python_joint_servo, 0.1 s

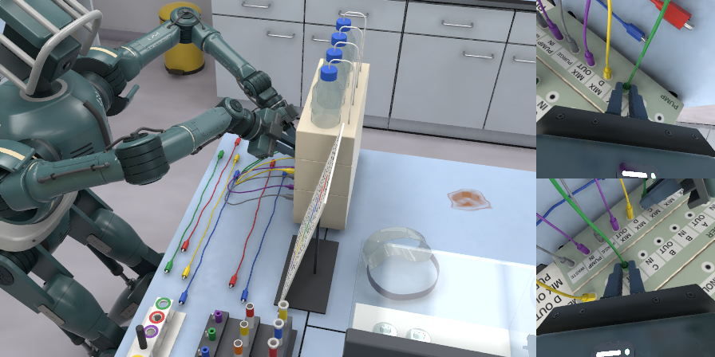R joints 110 -3 -108 81 -117 50 -65, 562 164 158, 69 36 -63, 0 87 50, 12. L joints 108 69 -121 105 -100 25 -125, 563 292 74, 69 -35 -64, 0 87 -49, 12. Torso joints 281. Base. Camera 770 -1016 1048, -17 75 -64, 97 23 0
right.servo_j([1.917, -0.058, -1.890, 1.407, -2.049, 0.871, -1.131])
right.gripper.move(0.012)
left.servo_j([1.881, 1.204, -2.120, 1.836, -1.748, 0.429, -2.182])
left.gripper.move(0.012)
torso.move(0.281)
base.move(0.000, 0.000, 0.000)

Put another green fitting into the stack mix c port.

right.servo_j([1.902, -0.067, -1.898, 1.362, -2.072, 0.849, -1.140])
right.gripper.move(0.000)
left.servo_j([1.861, 1.166, -2.114, 1.785, -1.773, 0.387, -2.159])
left.gripper.move(0.000)
